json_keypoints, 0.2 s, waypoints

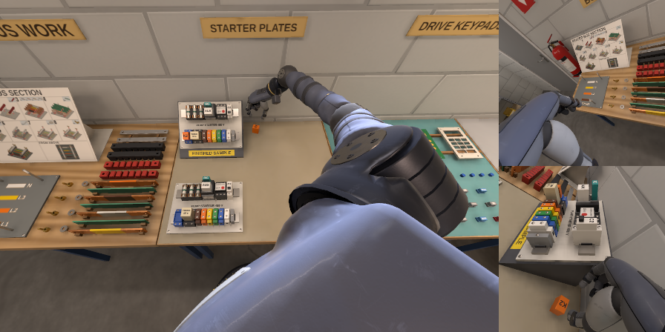R 552 -529 107, 0 0 -100, 86 50 0, 25, tips 15 19 125, 15 74 126, 7 43 74, -9 40 66, -21 39 60. L 495 358 431, 0 0 -100, -100 0 0, 96, tips 15 12 123, 21 -106 124, 4 -106 125, -13 -107 122, -28 -104 102. Base. Head -44 57. Camera 100 -49 727, 39 -37 -84, -69 -72 0
{"right": {"points": [552.6, -529.2, 227.2, 533.1, -539.9, 107.2, 571.6, -517.5, 107.2], "thumb": [15.3, 19.3, 124.7], "index": [15.0, 74.3, 125.8], "middle": [6.5, 43.4, 74.0], "ring": [-9.5, 39.8, 65.7], "little": [-21.5, 38.9, 59.6]}, "left": {"points": [494.7, 358.2, 551.0, 436.5, 358.1, 431.0, 552.5, 358.2, 430.9], "thumb": [15.0, 12.0, 123.1], "index": [21.1, -105.6, 124.2], "middle": [4.0, -106.2, 125.3], "ring": [-12.6, -106.9, 121.5], "little": [-28.1, -104.4, 102.2]}, "base": [0.0, 0.0, 0.000], "head": [-0.768, 1.003]}

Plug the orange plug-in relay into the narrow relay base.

{"right": {"points": [552.6, -529.8, 191.0, 533.3, -541.4, 71.1, 571.7, -519.1, 70.9], "thumb": [15.1, 18.9, 123.8], "index": [15.0, 74.1, 125.8], "middle": [6.5, 43.4, 73.6], "ring": [-9.5, 40.1, 65.2], "little": [-21.4, 38.9, 59.7]}, "left": {"points": [494.6, 358.7, 550.8, 436.4, 358.5, 430.9, 552.4, 358.6, 430.8]}}
